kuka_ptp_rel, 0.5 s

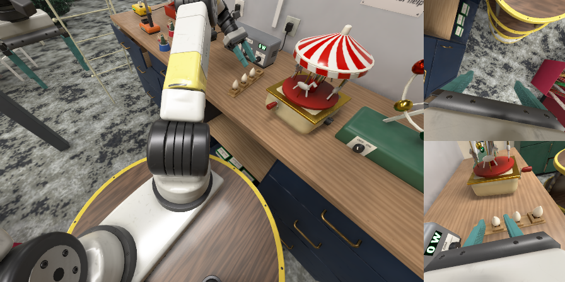R joints 49 54 -18 51 -33 98 -53, 254 -735 994, -79 4 -61, 5 100 0, 50. L joints -27 26 9 87 -12 73 39, 535 -103 1115, 0 0 -100, 0 100 0, 110. Camera -89 -58 1391, 37 -44 -82, -76 -65 0

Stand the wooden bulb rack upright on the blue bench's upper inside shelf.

R: PTP_REL {A1 1.20, A2 0.50, A3 -0.18, A4 7.99, A5 0.12, A6 -7.99, A7 3.80}
